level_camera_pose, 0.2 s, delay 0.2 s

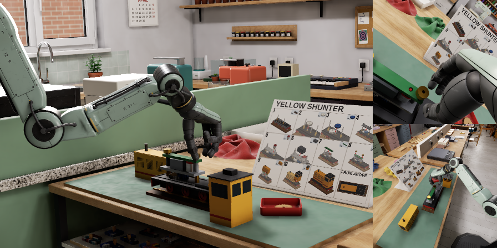R 31 372 1708, 4 100 4, 72 -5 69, 29, tips 20 32 149, 30 81 150, 8 80 150, -13 48 80. Camera 532, -1 17 99, 100 4 0
R508593677504600504572495569029t500500500i500500500m500500500r500500500

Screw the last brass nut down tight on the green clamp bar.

R505593683504600504572495569030t501500500i500500499m500501500
